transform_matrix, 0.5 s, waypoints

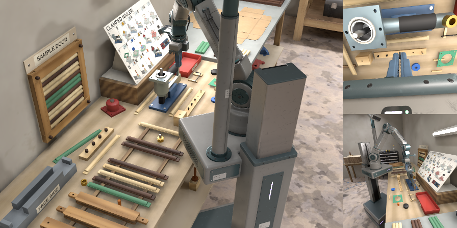R 509 104 202, 0 0 -100, 74 -67 0, 3. Base. Camera -1114 654 1179, 77 -24 -59, -31 -95 -1
matrix: 0.675 0.738 0.002 0.509 0.738 -0.675 -0.002 0.104 0.000 0.002 -1.000 0.202; gripper: 0.003
base: 0.000 0.000 0.000

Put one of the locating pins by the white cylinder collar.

matrix: 0.674 0.739 0.001 0.519 0.739 -0.674 0.002 0.168 0.002 -0.001 -1.000 0.217; gripper: 0.000
